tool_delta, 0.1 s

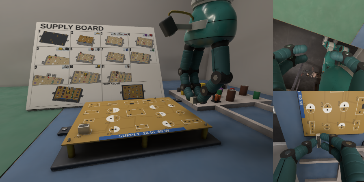R 121 68 231, 1 100 1, -20 -1 98, 5, tips 0 -11 145, 12 11 146, -12 12 146. L -355 -54 17, -1 100 0, 89 1 46, 43, tips 0 31 130, 12 -29 130, -12 -29 131. Base. Head -11 15. Camera 148, 0 26 97, 100 0 0

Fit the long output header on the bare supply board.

R519488514500501500495t500509496i500493497m500493498 L500500500500500500499t500500500i500500500m500500500 B500500500 E499500
